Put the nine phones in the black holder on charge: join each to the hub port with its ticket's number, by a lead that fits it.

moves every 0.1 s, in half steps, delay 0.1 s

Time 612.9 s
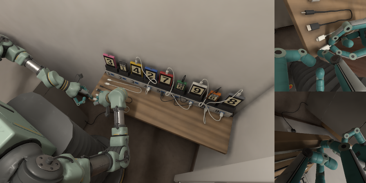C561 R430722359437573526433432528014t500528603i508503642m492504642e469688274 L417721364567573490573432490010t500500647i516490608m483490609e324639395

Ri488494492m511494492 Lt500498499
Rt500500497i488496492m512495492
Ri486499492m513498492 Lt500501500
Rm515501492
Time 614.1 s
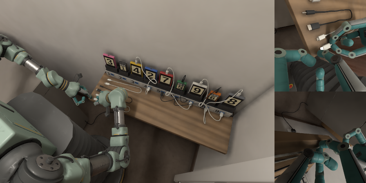C561 R430722359437573526433432528012t500528601i507501641m493501641e469688274 L415719364567573491573432490010t500500646i516490608m483490609e322638395

R503482505 L461448503
R503476507 L463448502
R506470508e506492517 L470456501
R507468510 L480472501
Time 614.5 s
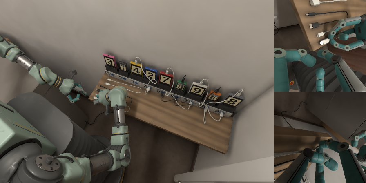C561 R431719361437573526432432528012t500528601i507501641m493501641e471687276 L409711365567573491573432490010t500500646i516490608m483490609e316631395

R507470510
R505476506
R502482504 L500496496
R503488501
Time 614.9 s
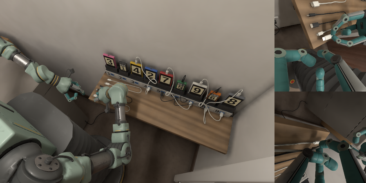C561 R432715362437573526432432528012t500528601i507501641m493501640e472686278 L408710365567573490573432490010t500500646i516490608m483490609e314629395

hold
hold
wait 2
R499498498e523488502
Re548474503
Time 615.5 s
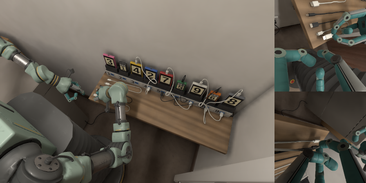C561 R432714363437573526433432528012t500528601i507501641m493501640e473685278 L408710365567573490573432490010t500500646i516490608m483490609e314629395

Re567462505
Re571456508
Re569452509
Re566448513
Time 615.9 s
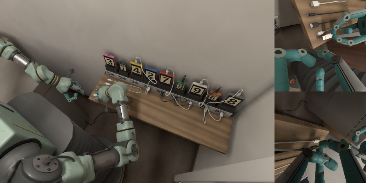C561 R432714363437573526432432528012t500528601i507501641m493501640e483679279 L408710365567573490573432490010t500500646i516490608m483490609e314629395

Re563446516
Re558446519
hold
Re523474511
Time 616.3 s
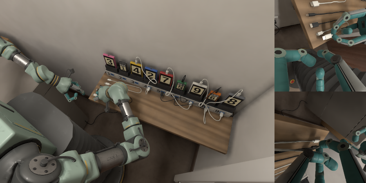C561 R432714363437573526432432528012t500528601i507501641m493501640e493671281 L408710365567573490573432490010t500500646i516490608m483490609e314629395

hold
hold
hold
hold
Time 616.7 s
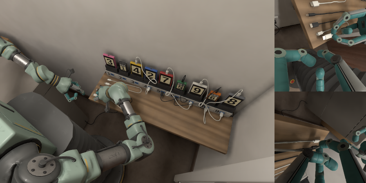C561 R432714363437573526433432528012t500528601i507501641m493501640e494669281 L408710365567573490573432490010t500500646i516490608m483490609e314629395

R503490496500502500500 L509490500499496498500
R505482497500506500500 L518478505496492495500
R511476499503514501500 L535458508491484491500
R515474504504522503500 L553440512488476488500
R520480506506532504500 L566424517483470484500
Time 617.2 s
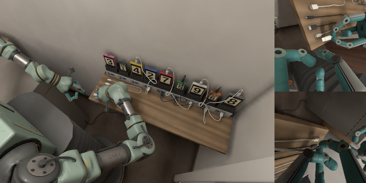C561 R433712363438573529434432531012t500528601i507501641m493501640e496669280 L412706367570571492571430496010t500500646i516490608m483490609e315629395

R525486506506540504500 L576414519481466483500
R528494507508546503500 L581410521480464481500
R529496508508548503500 L584408522479462479500
R527496509509548505500 L584414522479462479500
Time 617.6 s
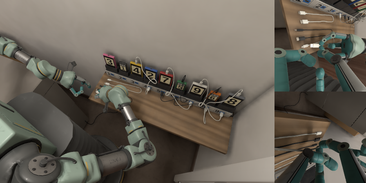C561 R437710365445571545443429542012t500528601i507501641m493501640e496672272 L424693370577564499563424517010t500500646i516490608m483490609e319631396

R528496511507548505500 L581424521479462479500
R527498509506548504500 L581444521479464479500
R527496509508548503500 L582466523479464479500
R527496509508548503500 L584486522479462479500
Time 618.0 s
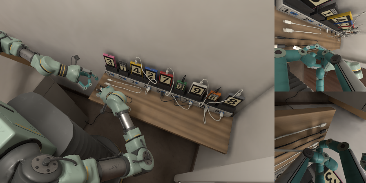C561 R442710367457568560458426553012t500528601i507501641m493501640e492677266 L438681374583555508548421538010t500500646i516490608m483490609e327636397

R527496509508548503500 L584500522479462479500
R528496511508548503500 L583506520479462479500
R528498511508548503500 L581510521480462481500
R526496512509548505500 L578510520480464481500
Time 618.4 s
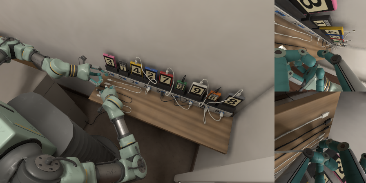C561 R447710370474564572474423559012t500528601i507501641m493501640e483684261 L451681379586547520530423556010t500500646i516490608m483490609e338648393

R526496512507548505500 L570510517482468482500
R526496512506548504500 L555506513487474486500
R528496511506548504500 L539504508490482489500
R526498512508548503500 L522500505495488494500
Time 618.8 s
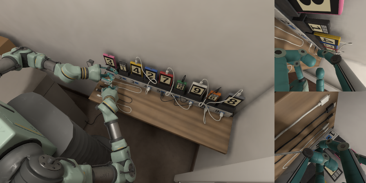C561 R452710372492561579492421560012t500528601i507501641m493501640e471690259 L462683382586542530512427567010t500500646i516490608m483490609e347658388

R526498512508548503500
R524498513508548503500
R527500514506548504500
R527506520505542502500
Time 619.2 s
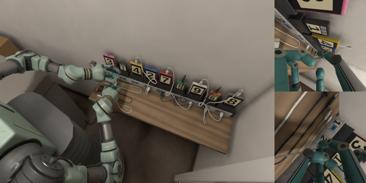C561 R457709375513558581509418557012t500528601i507501641m493501640e456695260 L465683383585541533508428569010t500500646i516490608m483490609e348659387

R526512527505534502500
R521516530503522501500
R517516525503512501500
R510510517
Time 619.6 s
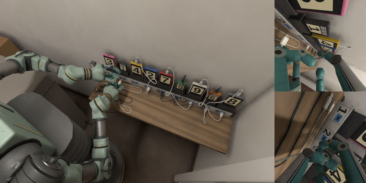C561 R461712379526556578520417552012t500528601i507501641m493501640e448696265 L464683383585541533508428569010t500500646i516490608m483490609e348659387

hold
R501500502
R499498498
hold
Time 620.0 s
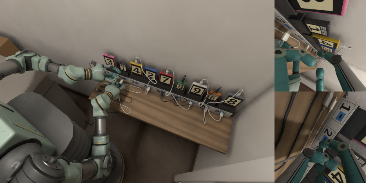C561 R462713381527556578521417552012t500528601i507501641m493501640e448696266 L464683383585541533508428569010t500500646i516490608m483490609e348659387

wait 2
L499500503498498496500
L495502509495494494500e494500501
L493504517489490487500e489500501
L488506526484486481500e484496503
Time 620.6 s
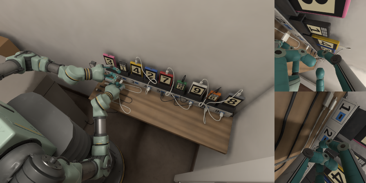C561 R462713381527556578521417552012t500528601i507501641m493501640e448696266 L464683384586539534504429571010t500500646i516490608m483490609e347659387

L484508532480482476500e477496502
L479512535475482472500e471496500
L476516534472484469500e469496500
L472522529471488467500e464498499
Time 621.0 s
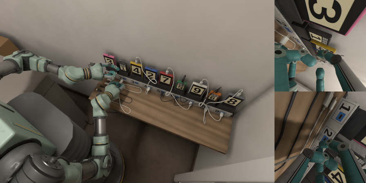C561 R462713381527556578521417552012t500528601i507501641m493501640e448695266 L461685390587531538487440579010t500500646i516490608m483490609e343659387

L469524524469492468500e464496499
L467528518469494473500e464496499
L467528514468498475500e467494500
L466530508471500481500e469496500
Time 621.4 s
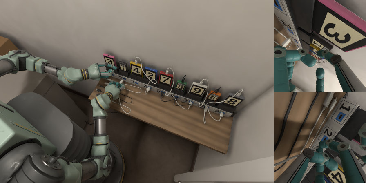C561 R462713381527556578521417552012t500528601i507501641m493501640e448695266 L456690394590523537475457587010t500500646i516490608m483490609e337658387

L470530503474502484500e473496500
L473526500479504488500e479496499
L481520498483504493500e487496500
L488512497
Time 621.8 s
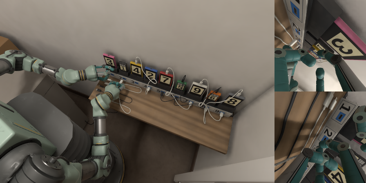C561 R462713381527556578521417552012t500528601i507501641m493501640e448696266 L452694395592520532474471592010t500500646i516490608m483490609e333658387

hold
hold
hold
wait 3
L501496497
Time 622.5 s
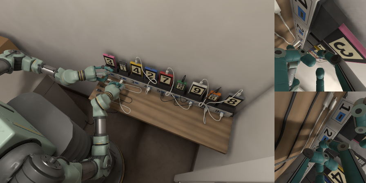C561 R462713381527556578521417552012t500528601i507501641m493501640e448696266 L451695395593520531474473593010t500500646i516490608m483490609e332657387

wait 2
R502504499500502500500
R502512504499504503500 L501496497
R503518507500506504500
R505520511501506506500
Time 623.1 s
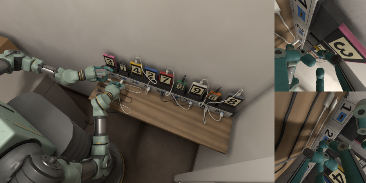C561 R462715381528556578523417552012t500528601i507501641m493501640e447696266 L451695395593520531474473593010t500500646i516490608m483490609e332657387

R505514511
R506508508
hold
hold
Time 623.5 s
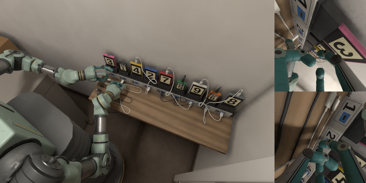C561 R463717383528557578525418551012t500528601i507501641m493501640e447695268 L451695395593520531474473593010t500500646i516490608m483490609e332657387

hold
hold
R499496498
R500496500
R501496502
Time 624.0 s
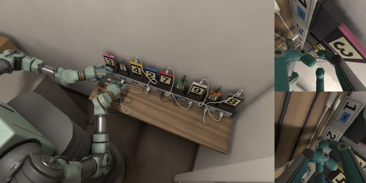C561 R463717383528557578525418551012t500528601i507501641m493501640e447695268 L451695395593520531474473593010t500500646i516490608m483490609e332657387

R502496504
R503496505
R503496507
R504496509
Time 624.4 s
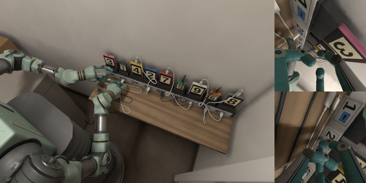C561 R463717384528557577525418551012t500528601i507501641m493501640e447695269 L451695395593520531474473593010t500500646i516490608m483490609e332657387

R506496513
R507494514
R510494517
R511494519t500500501i486501493m514502493
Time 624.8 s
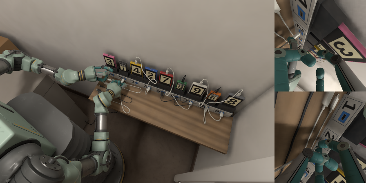C561 R464717386528557577525418551012t500528601i507498639m493499639e447695271 L451695394593520532474473593010t500500646i516490608m483490609e332657387

R513494523i486502494m514504494
R514494524t500500498m513505495
R515494526t500499497i487504496
R518492527
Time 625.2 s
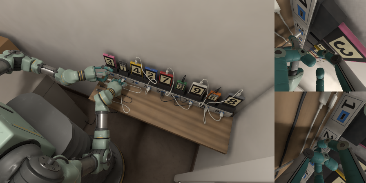C561 R464717388528557577525418552014t500528600i507495637m493496637e448694273 L451695394593520532474473593010t500500646i516490608m483490609e332657387

R517492530
R514494529
R514494529m510506499
Rt500501501m510507499
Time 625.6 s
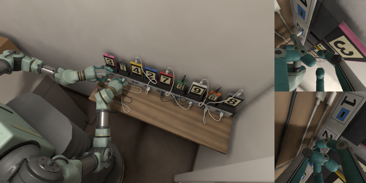C561 R465716389528557577525418552016t500527599i507492635m492492635e449693275 L451695394593520531475472593010t500500646i516490608m483490609e332657387

R510496522t500501502
R509498514t500501502
R504502505
R501502497t500499498m509508500
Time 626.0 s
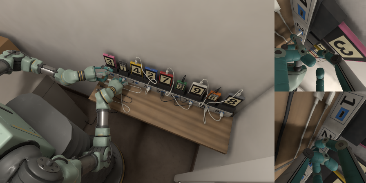C561 R465716390528557577525418552018t500528601i506491635m492492635e449693275 L451695394593520532474473593010t500500646i516490608m483490609e332657387

R497504490
R497502490
R498502492
Ri488504496m511502496
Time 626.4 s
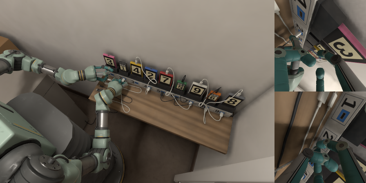C561 R465717388528557577525418551013t500527599i505496638m491497638e448694273 L451695395593520531474473593010t500500646i516490608m483490609e332657387

R503500496i488503495
Rt500501501i487502494m512501495
Rt500501502m512502496
hold
hold
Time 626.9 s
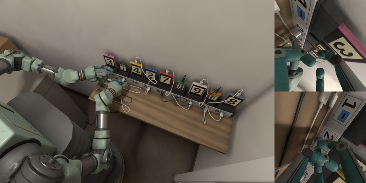C561 R464717388528557578525418551013t500528600i505497638m491498638e448694272 L451695395593520531474473593010t500500646i516490608m483490609e332657387

Rt500499498i508504502m494503500
Ri507503501
Ri506503500m494502499
Ri508505502m492504501
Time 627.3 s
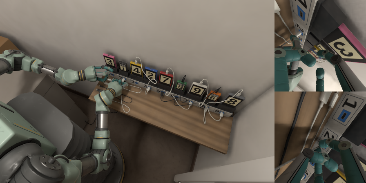C561 R465717388528557577525418551018t500527599i510500639m486500638e448694272 L451695395593520531474473593010t500500646i516490608m483490609e332657387

Ri510508505m491506504
Rt500501501i510510506m492506504
Ri510510505m496505504
Rt500501502i503505504m502503503
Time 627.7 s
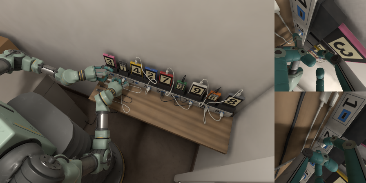C561 R465717388528557578525418551033t500528600i521509644m478506642e448694272 L451695395593520531474473593010t500500646i516490608m483490609e332657387

Rt500501502i499501502m505502502
Rt500500502i496499501m505502502
Rm502502502
Rt500500501m500502502
